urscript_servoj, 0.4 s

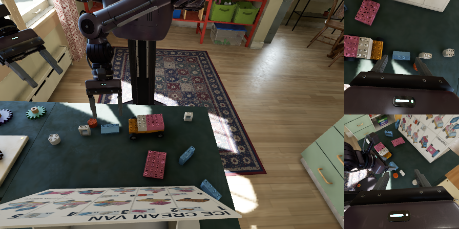R joints 124 84 -114 117 -54 25 -106, 491 -240 227, 35 62 -71, 87 -50 0, 70. L joints 109 -13 -116 89 -71 -10 21, 484 -94 73, 50 8 -86, 14 -99 0, 77. Torso joints 622. Base. Camera 942 61 553, -69 12 -72, 6 99 10
servoj([2.1593, 1.4609, -1.9817, 2.0342, -0.9391, 0.4413, -1.8423]) # right
rq_move(92) # right
servoj([1.8977, -0.2303, -2.0223, 1.5612, -1.2361, -0.1737, 0.3636]) # left
rq_move(77) # left
set_torso([0.622])
set_base([0.000, 0.000, 0.0000])

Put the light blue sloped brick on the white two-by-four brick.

servoj([2.1591, 1.4602, -1.9814, 2.0331, -0.9386, 0.4419, -1.8423]) # right
servoj([1.8871, -0.2366, -2.0256, 1.5666, -1.2354, -0.1859, 0.3750]) # left
set_base([0.000, 0.000, -0.0001])
